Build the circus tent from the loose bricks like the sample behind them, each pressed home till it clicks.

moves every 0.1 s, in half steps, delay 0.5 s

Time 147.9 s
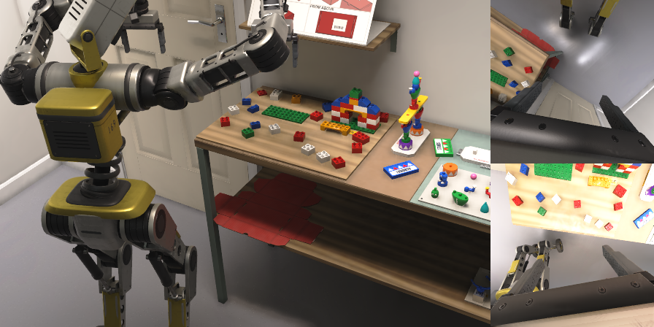C533 R508686661500600500598500479110e503643590 L407689712500600500402500521110e337652709

hold
B500500498
B500500494
B500500488
B500500481
B500500475
L502500499 B500500469
R501500497 B500500463
B500500457
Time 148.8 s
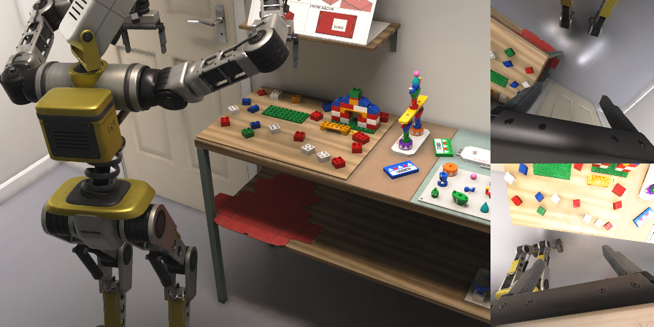C533 R509686658500600500597500476110e502643588 L409689711500600500403500524110e339652709

B500500452
B500500448
B500500443
B500500438
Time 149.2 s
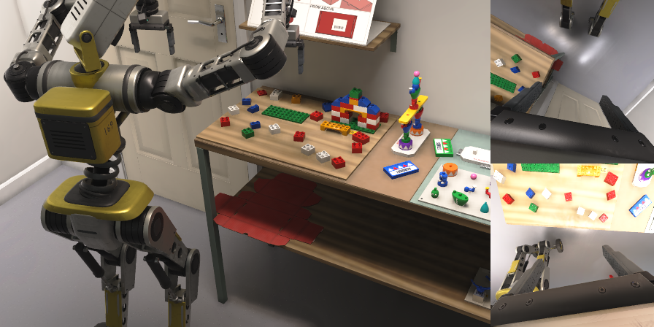C533 R512686647500600500595500468110e499643577 L418689709500600500405500532110e348652713

L502500499 B500500434
B500500431
B500500427
R499500498 B500500424
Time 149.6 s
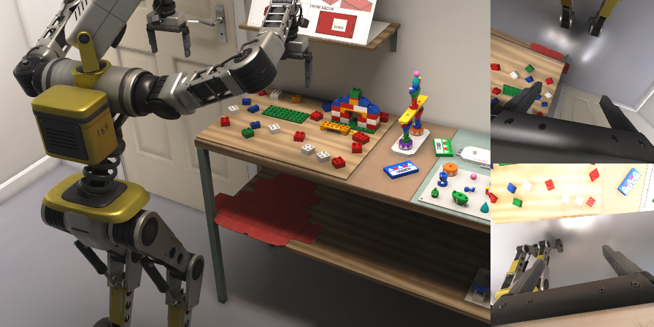C533 R516686626500600500589500453110e492643559 L432689702500600500412500547110e364652717

B500500422
B500500420
B500500418
B500500417
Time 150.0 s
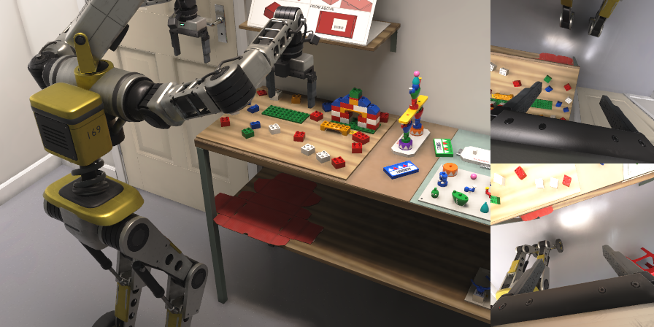C533 R516686597500600500577500436110e478643537 L450689689500600500423500564110e387652719

B500500417
B500500417
B500500417
B500500417
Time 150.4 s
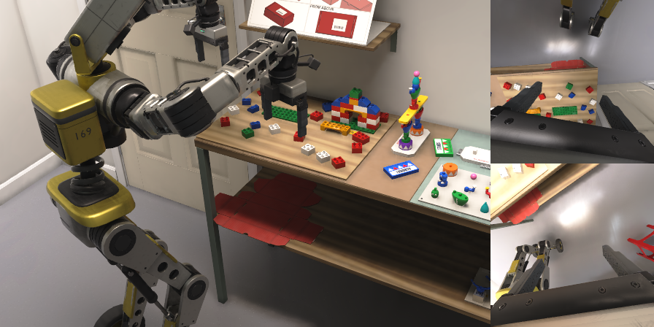C533 R507686565500600500559500419110e456643516 L467689671500600500442500581110e412652715

B500500418
B500500420
B500500423
B500500426
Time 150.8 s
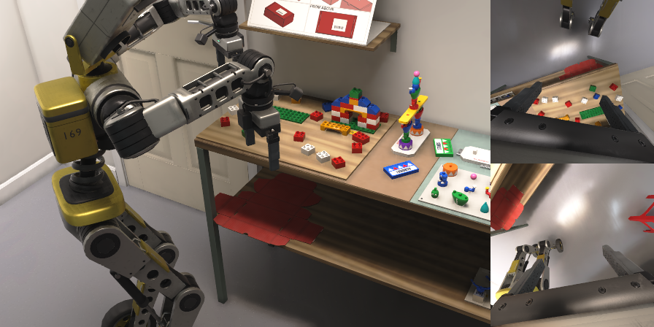C533 R491686535500600500536500407110e428643501 L478689648500600500464500593110e437652704

B500500429
B500500432
B500500435
B500500439
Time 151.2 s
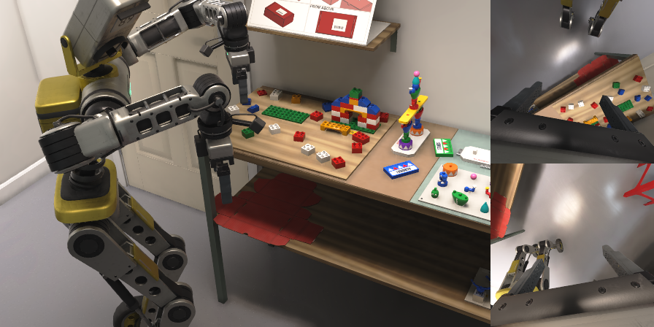C533 R468686511500600500512500401110e399643493 L484689623500600500488500599110e458652688

B500500444
R502500499 B500500450
B500500455
L501500502 B500500460
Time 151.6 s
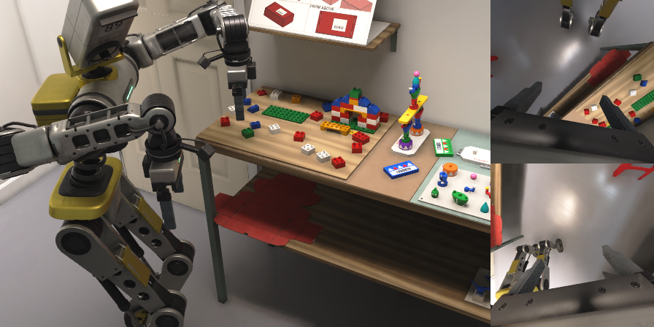C533 R442686494500600500488500401110e373643492 L483689599500600500512500599110e472652671

R501500502 B500500465
B500500471
B500500477
B500500483
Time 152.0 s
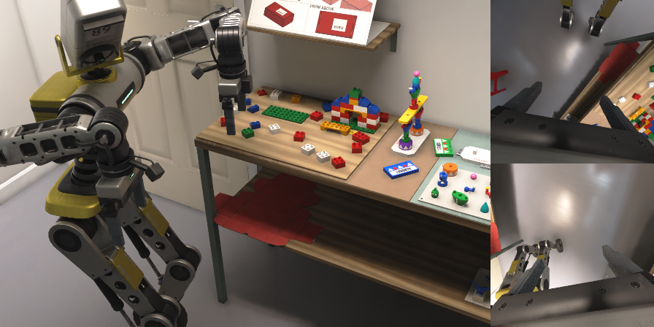C533 R423686486500600500473500404110e354643495 L480689584500600500527500596110e480652656

R503500501 L501500502 B500500489
hold
B505500503
B516500510
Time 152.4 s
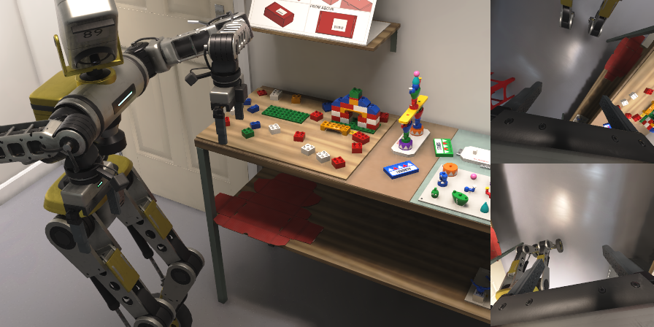C533 R412686484500600500465500406110e344643499 L477689577500600500535500594110e483652647

B528500516
B539501522
B548501528
L501500502 B556502532
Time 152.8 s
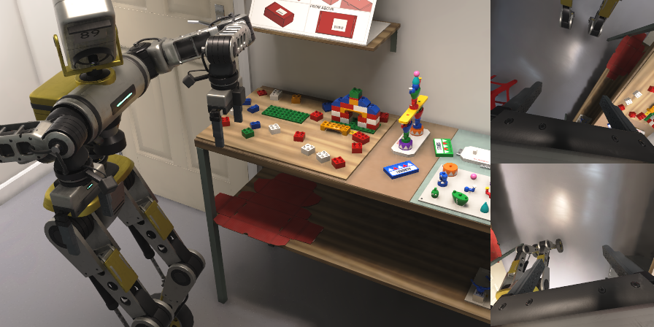C533 R412686483500600500465500406110e343643499 L477689576500600500536500593110e484652645

B561502535
R503500501 B563502536
B563502537
B561502536
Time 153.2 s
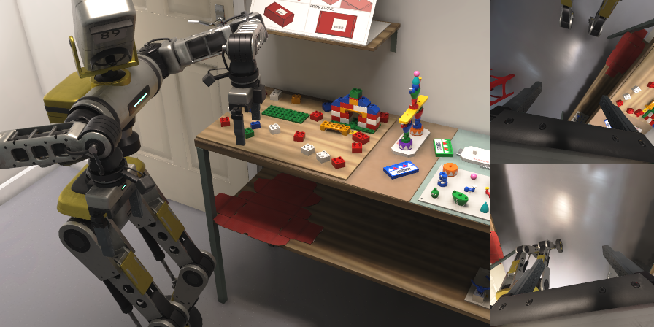C533 R435686480500600500471500404110e365643491 L494689577500600500529500596110e497652646

B557502533
B551502530
B543501525
B532500519
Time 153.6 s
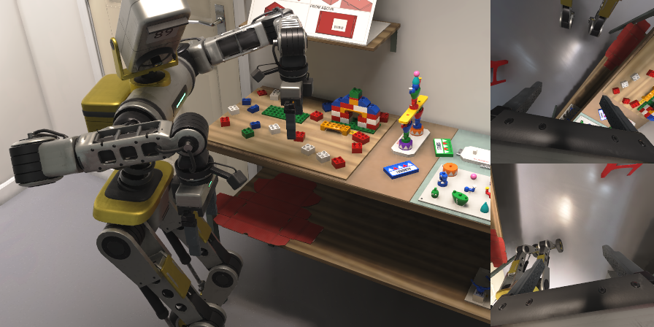C533 R482686478500600500483500401110e405643482 L528689582500600500517500599110e519652651

B521500512
R494500499 B509500506
hold
hold
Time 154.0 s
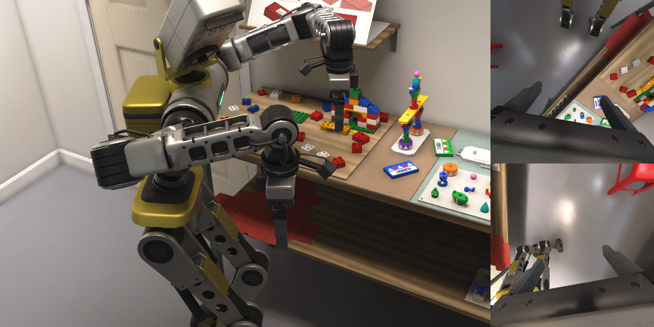C533 R511686481500600500491500400110e440643477 L549689587500600500509500600110e537652656

L499500498
hold
hold
hold
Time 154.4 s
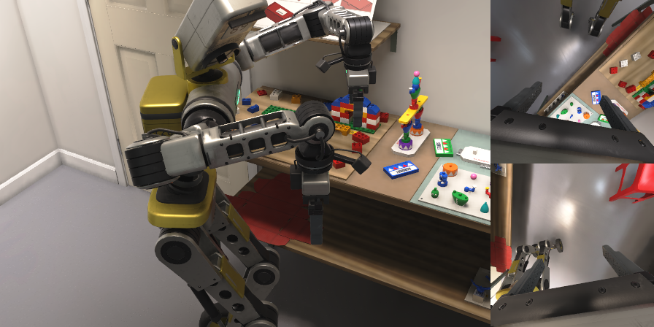C533 R519686481500600500493500400110e448643476 L555689589500600500507500600110e541652657

hold
R500504500 L500504500
R500514500e500514500 L500514500e500514500
R500528500e500528500 L500528500e500528500
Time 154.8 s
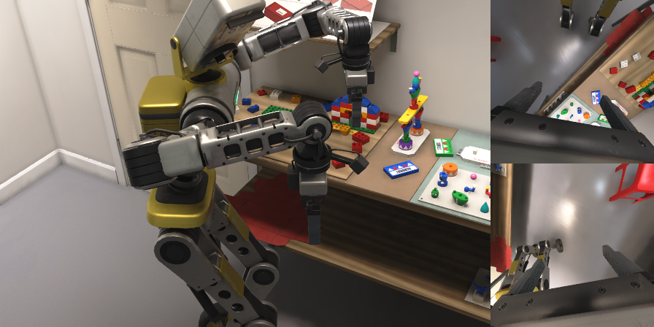C533 R519686481500600500493500400110e448643476 L554689589500600500507500600110e541652657

R500538500e500538500 L500538500e500538500
R500546500e499542498 L500546500e501544502
R500548500e499544498 L500550500e501544502
R500544500e500542500 L500544500e500542500
R500542500e500542500 L500542500e500542500
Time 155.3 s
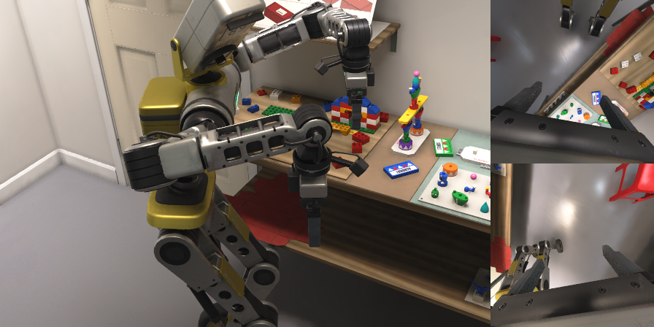C533 R519689481500600500493500400110e448646476 L554693589500600500507500600110e541655657

R500538500e500540500 L500538500e500540500
R500538500e500540500 L500538500e500540500
R500540500e500540500 L500540500e500540500
R500542500e500540500 L500542500e500540500
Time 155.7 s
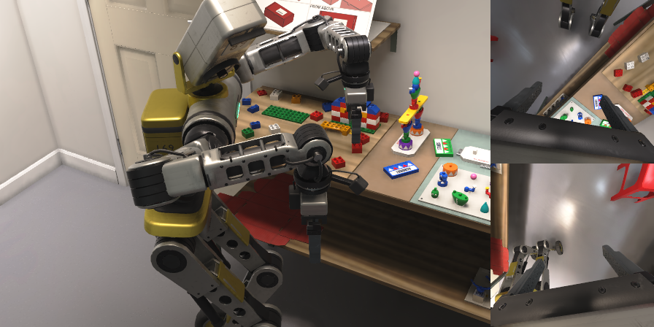C533 R519700481500600500493500400110e448655476 L554703589500600500507500600110e541665657

R500540500e500540500 L500540500e500540500
R500538500e500540500 L500538500e500540500
R500538500e500540500 L500538500e500540500
R500538500e500540500 L500538500e500540500
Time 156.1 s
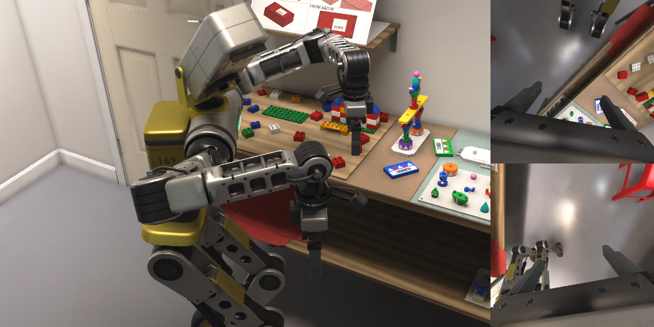C533 R519709481500600500493500400110e448664476 L554712589500600500507500600110e541674657

R500540500e500540500 L500540500e500540500
R500538500e500538500 L500538500e500538500
R500536500e500536500 L500536500e500536500
R500530500e501534502 L500530500e499532498
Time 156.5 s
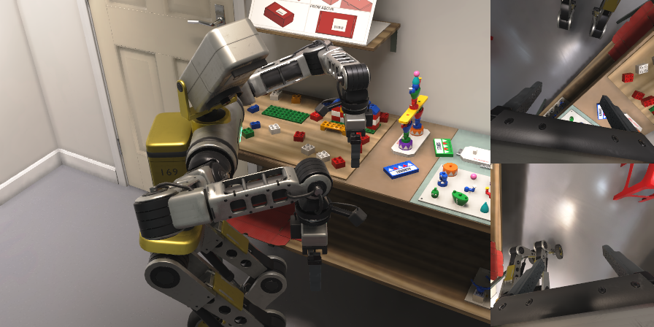C533 R519719481500600500493500400110e448673476 L554722589500600500507500600110e541683657

R500520500e501528502 L500520500e497526499
hold
hold
L500500500
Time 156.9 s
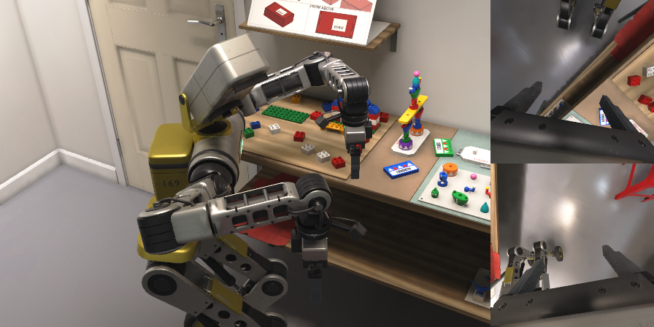C533 R519727481500600500493500400110e448682476 L554730589500600500507500600110e541691657

hold
hold
R500502500 L500502500
R500512500e500512500 L500512500e500512500
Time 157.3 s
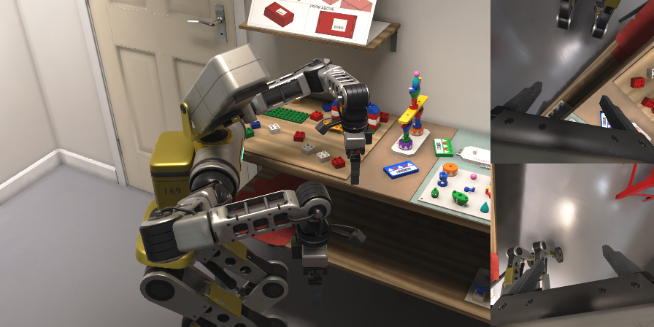C533 R519728481500600500493500400110e448685476 L554731589500600500507500600110e541694657

R500530500e500528500 L500530500e500530500
R500542500e500540500 L500542500e500540500
R500546500e500542500 L500546500e501542502
R500542500e500540500 L500542500e500540500
R500532500e501536502 L500532500e499536498
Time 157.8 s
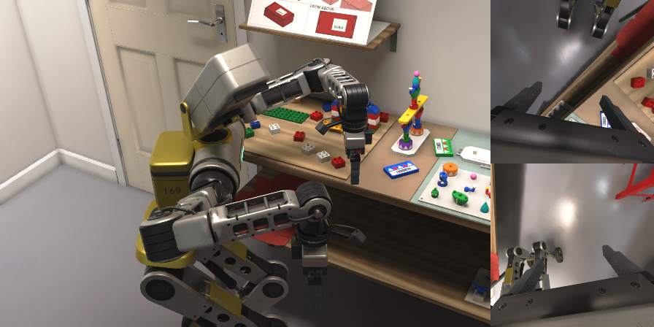C533 R519729481500600500493500400110e448686476 L554733589500600500507500600110e541695657

R500514500e501520502 L500514500
hold
hold
hold
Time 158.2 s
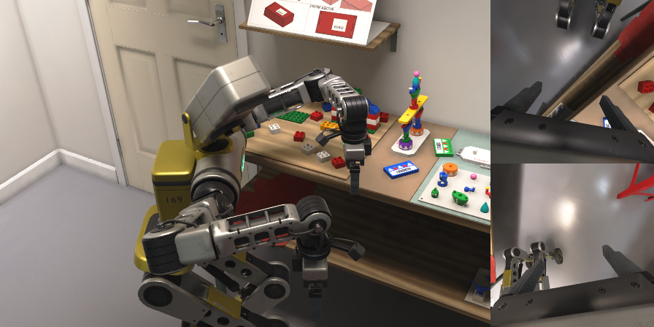C533 R519739481500600500493500400110e448695476 L554742589500600500507500600110e541704657

R500502500
L499502503500498500460
L495504515500488500460e494490518
L491504531500474500460e489480535
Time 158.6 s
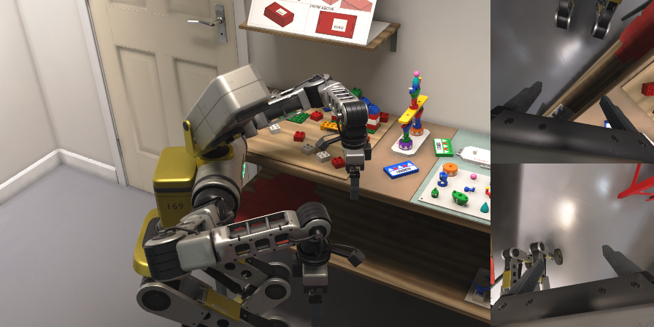C533 R519741481500600500493500400110e448698476 L554744589500600500507500600110e541707657

L487504551500458500474e485482556
L481508564500444500500
L479510572500438500500
L478508575500438500500
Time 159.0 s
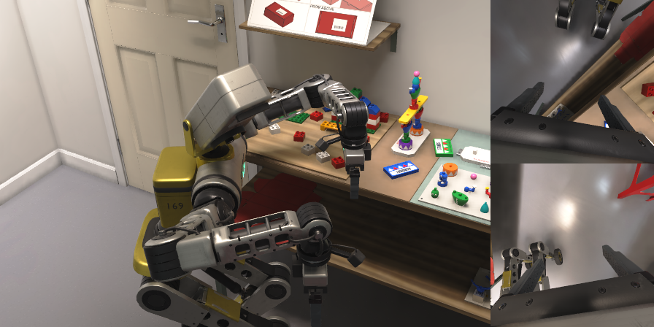C533 R519741481500600500493500400110e448698476 L554745591500600500500500600063e541706659

L478508575500436500500
L478508575501436502500
L478508575501436502500
L477508573500436500500e456500570
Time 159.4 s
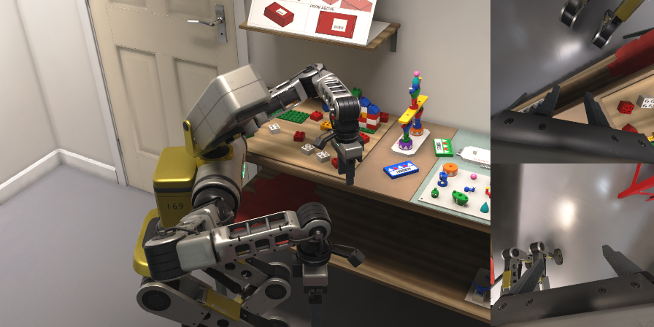C533 R519741481500600500493500400110e448698476 L550746605501600500459500591046e537704673

L477508573500436500500e452502567
L478508575501436502500e451510565
L478510575501438502500e447514563
L478508575500438500500
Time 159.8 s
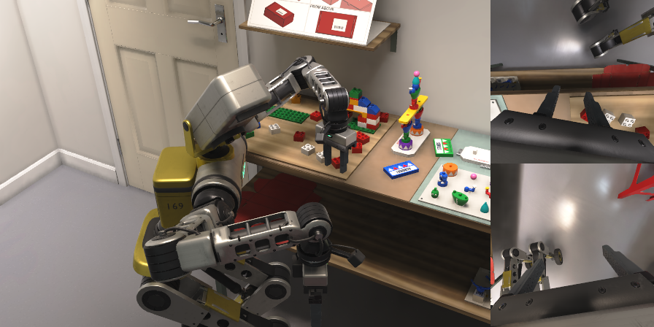C533 R519741481500600500493500400110e448698476 L545748622500600500421500562046e530705689

L478508575500436500500
L480508574501436502500
L480508574501436502500
L478508575502436499500
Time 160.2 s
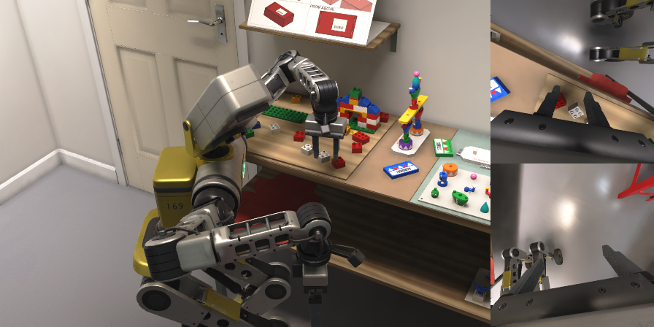C533 R519741481500600500493500400110e448698476 L540750638500600500402500518046e519706704

L478510575502438499500
L477510573501438502500
L477508573501436502500
L479508572500438500500
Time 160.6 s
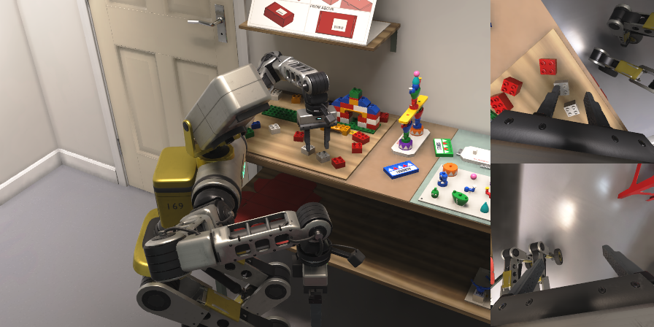C533 R519741481500600500493500400110e448698476 L536751652500600499403500475046e505713716

L480508571500440500500
L481508568501444502500
L483506553503456501500
L489504535502470499500
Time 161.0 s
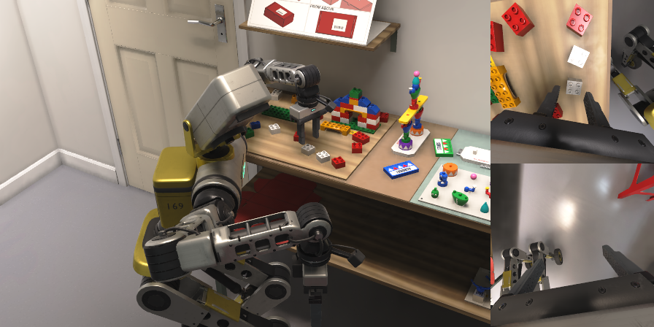C533 R519741481500600500493500400110e448698476 L530754671500600500431500428046e490722724

L496502517502484499500
L499500506
hold
hold
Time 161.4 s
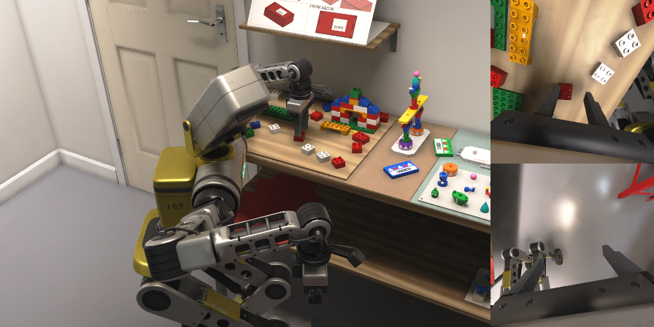C533 R519741481500600500493500400110e448698476 L526755684500600500462500407046e477730727

hold
R500498500
R500492500e500490500 L500502500e497496499
R500482500e500480500 Le493488500
R500474500e500474500 Le488480500
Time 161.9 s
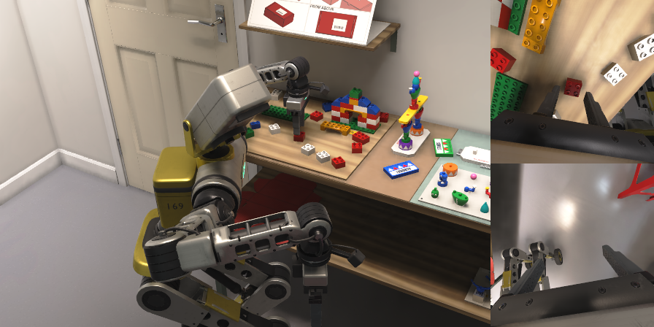C533 R519741481500600500493500400110e448698476 L526755685500600500467500406046e475731727

R500470500e500470500 L500502500e487476501
R500468500e500466500 Le488474500
R500468500e500468500 Le488476500
R500474500e500474500 L500500500e490480499
R500482500e500480500 L500498500e493484500
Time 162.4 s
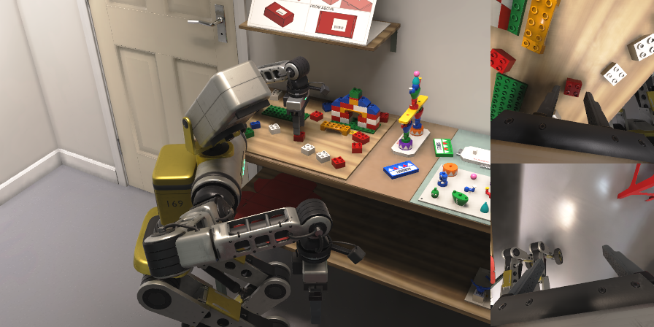C533 R519737481500600500493500400110e448694476 L526755685500600500467500406046e474728727

R500490500
hold
R500500500
hold
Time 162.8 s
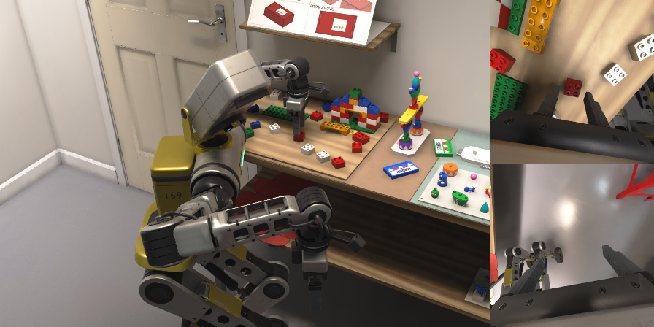C533 R519730481500600500493500400110e448687476 L526756685500600500467500406046e472723727

hold
L499516498
L501530497498500501500
L500532500
L500524500
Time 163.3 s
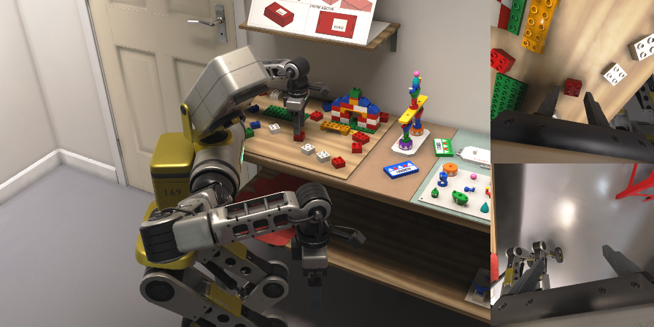C533 R519729481500600500493500400110e448686476 L526755685500600500467500406046e471722727

L500514500
L500508500
hold
hold
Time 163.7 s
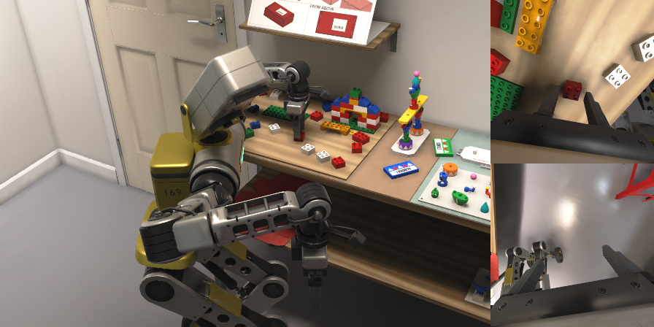C533 R519729481500600500493500400110e448686476 L526760685500600500467500406046e470723727

L500498500500500500460
L500498500500500500460
L500500500500500500460
L500500500500500500490
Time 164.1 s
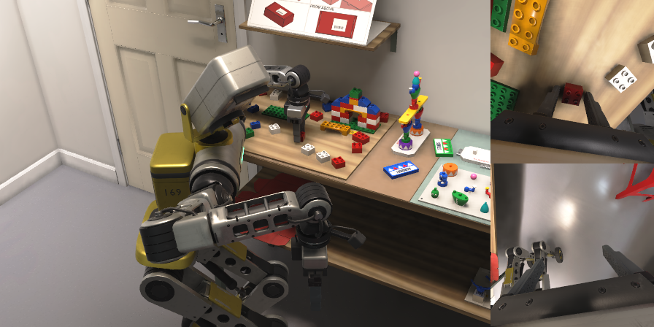C533 R519729481500600500493500400110e448686476 L526763685500600500467500406046e469723727

L501498502500500500490
L502488511500502500490
L503476524500504500500
L504476549500510500500
L507484573500516500500
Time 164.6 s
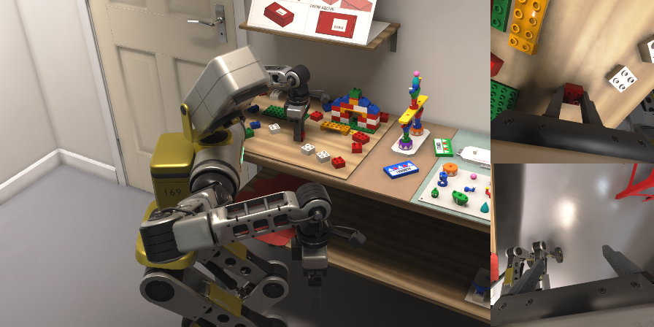C533 R519729481500600500493500400110e448686476 L526762685500600500466500406031e469723727

L511490587500518500500
L511494590502518499500
L510496585502516499500
L509498575502514499500
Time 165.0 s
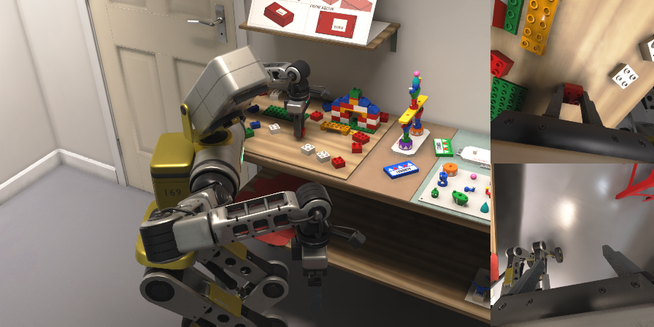C533 R519729481500600500493500400110e448686476 L527758693500600499461499408031e467724727

L506504555500512500500e493490500
L504510533500508500500
L502508515
hold
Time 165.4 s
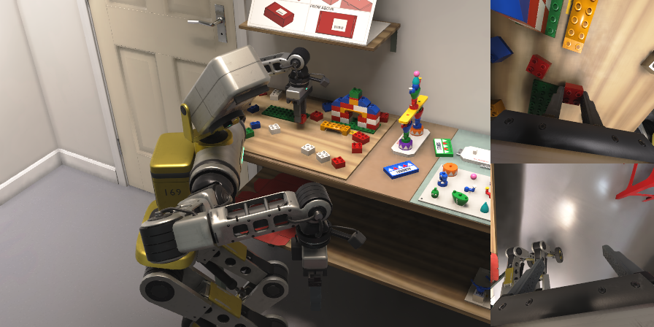C533 R519729481500600500493500400110e448686476 L529757712500600499450499413031e462725726

hold
hold
hold
hold
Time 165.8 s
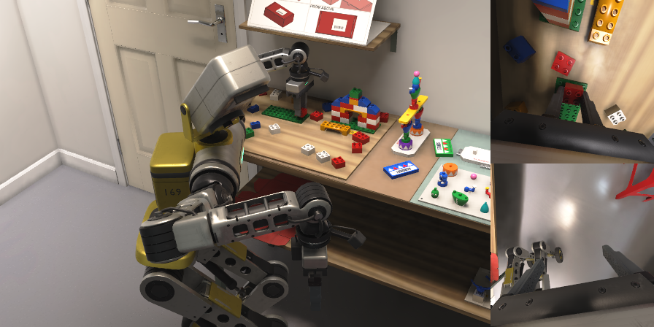C533 R519729481500600500493500400110e448686476 L530758719500600499446499416031e461724726

hold
L502504499
L503508498
L502510499
L500508500
L498506501
L497506502
L497516502
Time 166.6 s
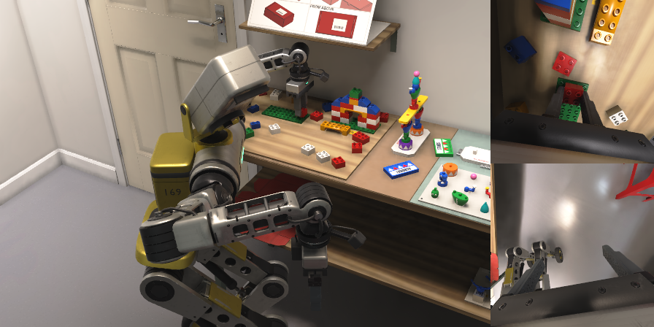C533 R519729481500600500493500400110e448686476 L530759718500600499446499416031e461724726

L500524500501500502500
L500526500
hold
L498508501
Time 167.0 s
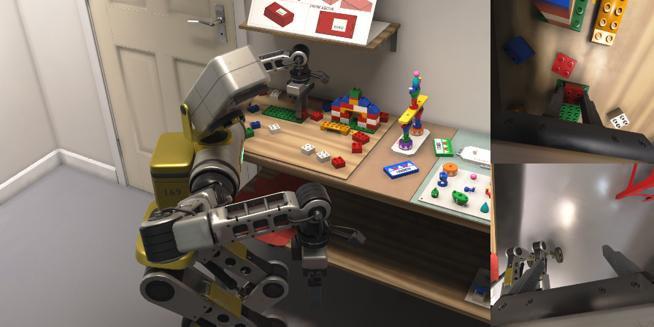C533 R519729481500600500493500400110e448686476 L530760718500600499446500416031e461724726

L498500501
L498498501
hold
hold
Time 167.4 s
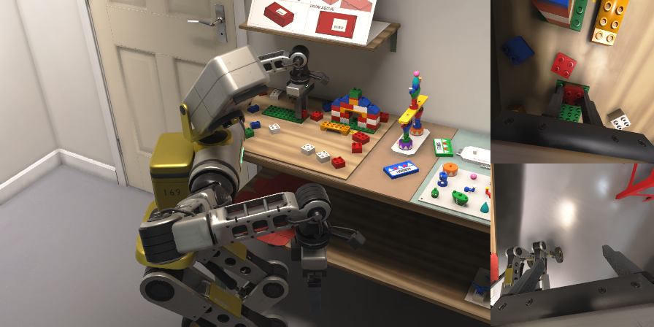C533 R519729481500600500493500400110e448686476 L530761718500600500446500416031e461724726

hold
L500510500
L500520500
L500526500
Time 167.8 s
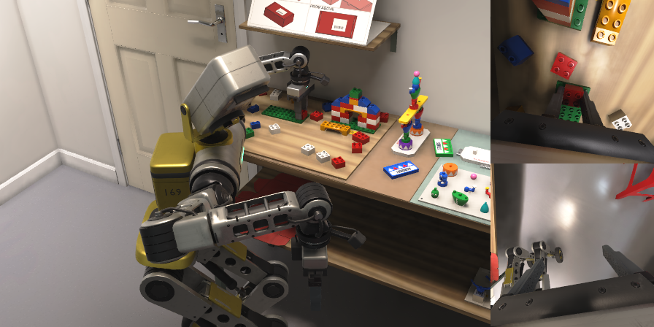C533 R519729481500600500493500400110e448686476 L530761718500600500446500416031e461724726

L500530500
hold
hold
L500518500
L500508500
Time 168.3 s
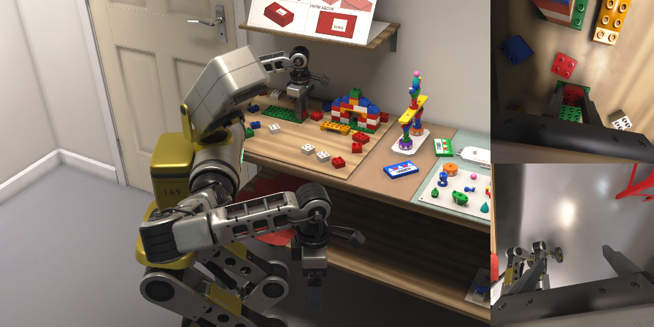C533 R518729481500600500493500400110e448686476 L530761718500600500446500416031e461723726

L500506500
hold
hold
L500514500
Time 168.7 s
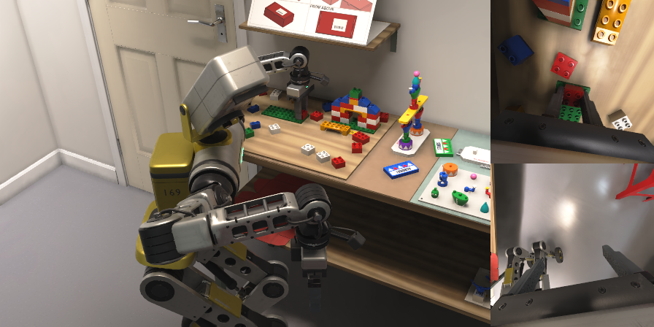C533 R518730481500600500493500400110e448686476 L530761718500600500446500416031e461723726

L500524500
L500530500
L500536500
L500538500
L500536500
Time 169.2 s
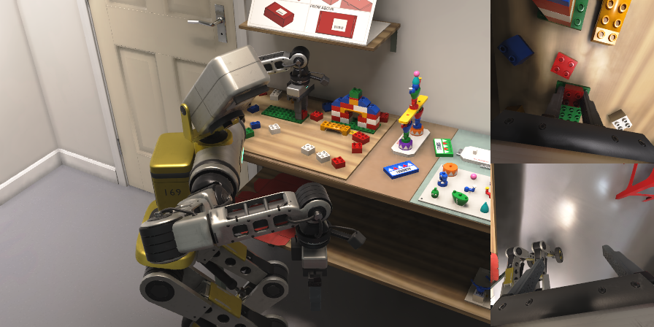C533 R519729481500600500493500400110e448686476 L530761718500600500446500416031e461723726

L500522500
L500510500
L500506500
hold
hold
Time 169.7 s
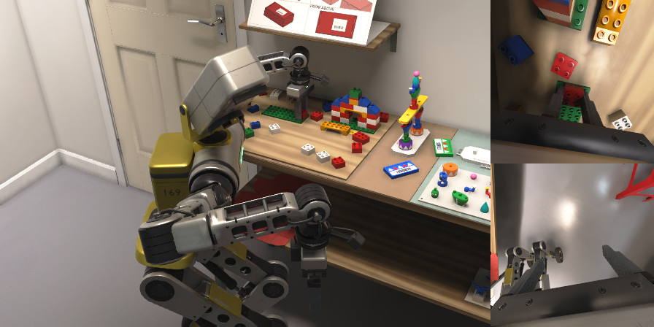C533 R518730481500600500493500400110e448686476 L530761718500600500446500416031e460723726

L500516500e497506499
L500526500e494510499
L500534500e494504499
L500542500
